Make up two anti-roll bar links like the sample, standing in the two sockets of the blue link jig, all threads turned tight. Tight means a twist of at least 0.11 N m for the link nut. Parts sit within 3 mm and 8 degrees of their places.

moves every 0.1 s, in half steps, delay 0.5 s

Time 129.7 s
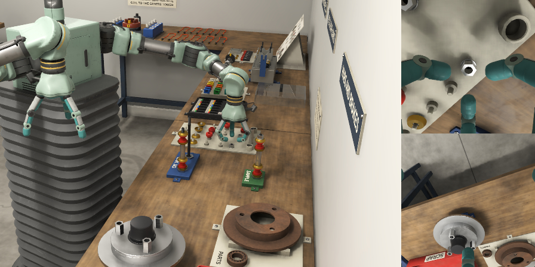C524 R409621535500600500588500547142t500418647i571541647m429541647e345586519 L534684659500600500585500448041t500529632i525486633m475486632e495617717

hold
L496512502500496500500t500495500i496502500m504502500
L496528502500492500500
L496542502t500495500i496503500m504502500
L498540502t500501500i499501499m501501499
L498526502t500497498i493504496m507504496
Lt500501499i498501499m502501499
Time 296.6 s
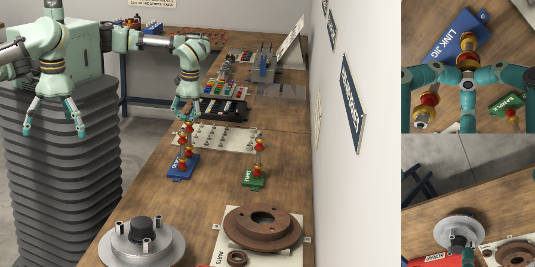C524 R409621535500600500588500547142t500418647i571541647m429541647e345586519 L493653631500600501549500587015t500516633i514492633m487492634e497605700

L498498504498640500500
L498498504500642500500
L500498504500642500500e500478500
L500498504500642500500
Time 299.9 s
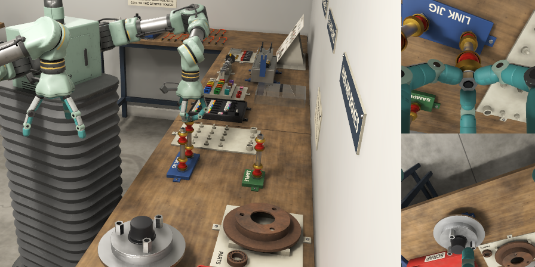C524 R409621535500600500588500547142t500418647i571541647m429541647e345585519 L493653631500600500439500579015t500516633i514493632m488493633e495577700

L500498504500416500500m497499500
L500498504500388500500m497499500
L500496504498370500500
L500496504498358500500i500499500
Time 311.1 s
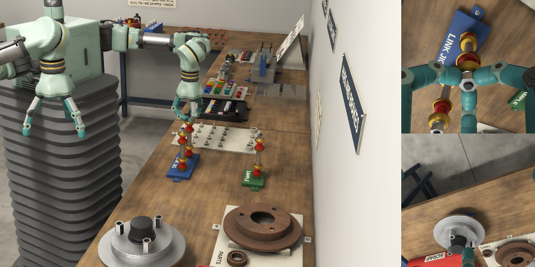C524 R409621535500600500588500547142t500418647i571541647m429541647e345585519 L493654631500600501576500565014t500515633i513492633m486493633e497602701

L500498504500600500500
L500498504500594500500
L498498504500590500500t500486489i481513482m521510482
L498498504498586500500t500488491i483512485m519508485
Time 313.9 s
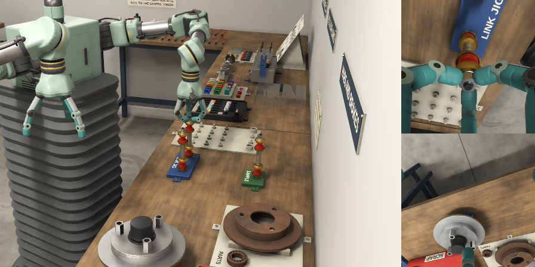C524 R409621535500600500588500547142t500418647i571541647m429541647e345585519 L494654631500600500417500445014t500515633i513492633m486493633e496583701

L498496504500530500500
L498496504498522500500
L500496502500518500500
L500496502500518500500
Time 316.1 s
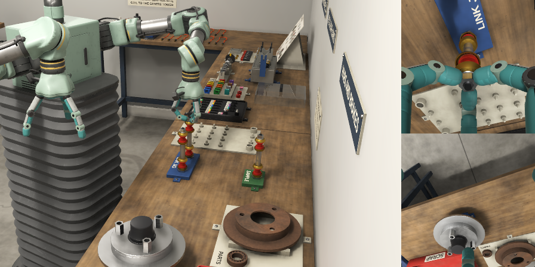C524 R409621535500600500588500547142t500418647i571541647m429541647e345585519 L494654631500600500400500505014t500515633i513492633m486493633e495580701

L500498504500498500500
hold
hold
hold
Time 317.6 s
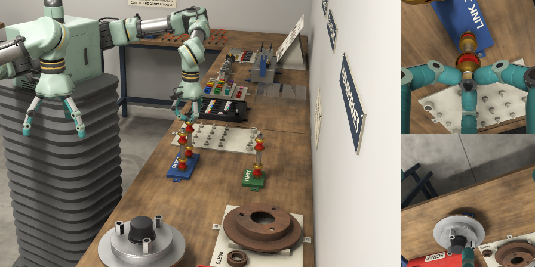C524 R409621535500600500588500547142t500418647i571541647m429541647e345585519 L494654631500600500401500515017t500517633i514491633m485493633e495579700

L499426514498496500500
L502404542498488500500t500503503
L506402576500476500500t500502501
L508424615500462500500t500501499
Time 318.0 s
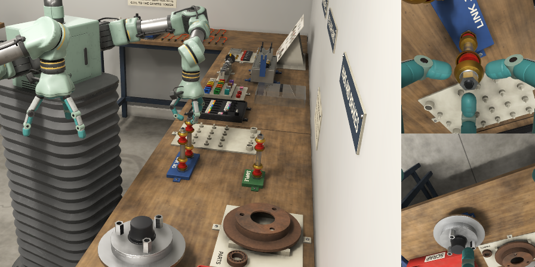C524 R409621535500600500588500547142t500418647i571541647m429541647e345585519 L494653631500600500401500515047t500532635i527484637m472485637e495579700

L511452639500452500500t500500499
L512472653500448500500
L514476651500448500500
L512478641502452500500
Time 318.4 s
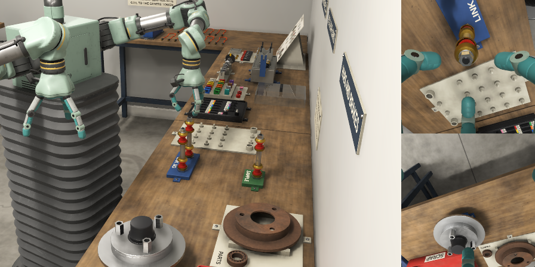C524 R409621534500600500588500547142t500418647i571541647m429541647e345585519 L494641635500600499401500511066t500541644i536479643m464479643e494573703

L509480625502458500500
L505484596502468500500
L502488566500478502500
L502492534500488500500
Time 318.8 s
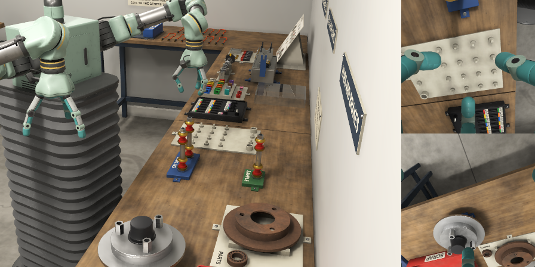C524 R409620535500600500588500547142t500418647i571541647m429541647e345585519 L496633658500600499401500483067t500541643i536479643m464479643e490569725

hold
hold
L498498500
hold
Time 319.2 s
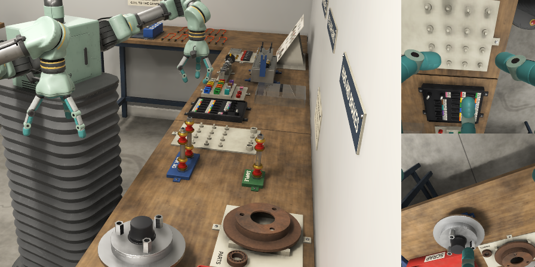C524 R409620535500600500588500547142t500418647i571541647m429541647e345585519 L498630679500600499408500460067t500541643i536479643m464479643e483571746

L496498502
hold
hold
hold
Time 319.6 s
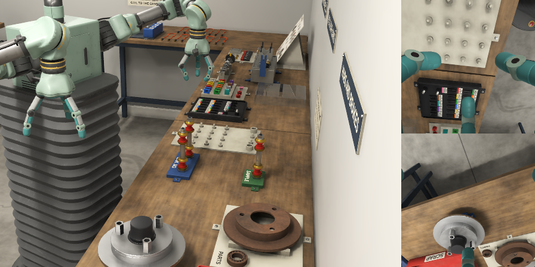C524 R410621535500600500588500547142t500418647i571541647m429541647e345585519 L499629681500600499410500457067t500541643i536479643m464479643e481572750

hold
hold
hold
hold
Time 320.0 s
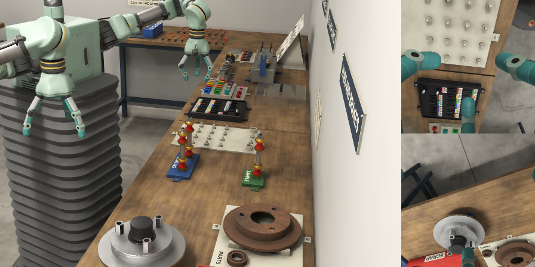C524 R410620535500600500588500547142t500418647i571541647m429541647e345585519 L498629681500600499410500457067t500541643i536479643m464479643e481572750

hold
hold
hold
hold
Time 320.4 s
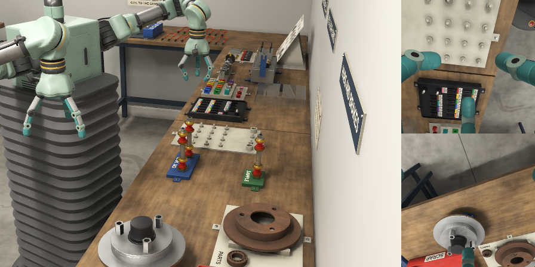C524 R410620535500600500588500547142t500418647i571541647m429541647e345585519 L498629681500600499410500457067t500541643i536479643m464479643e481572750

hold
hold
hold
hold
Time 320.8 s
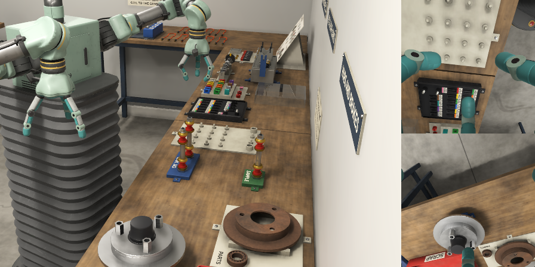C524 R410620535500600500588500547142t500418647i571541647m429541647e345585519 L498629681500600499410500457067t500541643i536479643m464479643e481572750

done
